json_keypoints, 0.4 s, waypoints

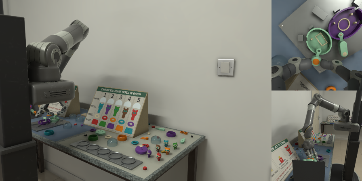R 345 481 42, 0 0 -100, -83 56 0, 17, tips 0 -23 158, 30 116 164, 0 18 160, -30 116 164. Base. Camera -376 -929 441, 73 67 -15, 67 -74 1
{"arm": {"points": [345.6, 481.5, 162.2, 360.8, 470.8, 42.2, 330.1, 491.4, 42.2], "thumb": [0.0, -22.7, 157.8], "index": [30.3, 116.0, 164.1], "middle": [0.0, 17.6, 160.0], "ring": [-30.3, 116.1, 163.8]}, "base": [0.0, 0.0, 0.000]}

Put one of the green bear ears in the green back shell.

{"arm": {"points": [345.2, 481.1, 153.4, 359.3, 472.1, 33.5, 331.9, 490.9, 33.4], "thumb": [0.0, -22.4, 158.1], "index": [30.3, 116.0, 164.2], "middle": [0.0, 15.6, 159.0], "ring": [-30.3, 115.8, 164.0]}, "base": [0.8, 0.0, -0.001]}
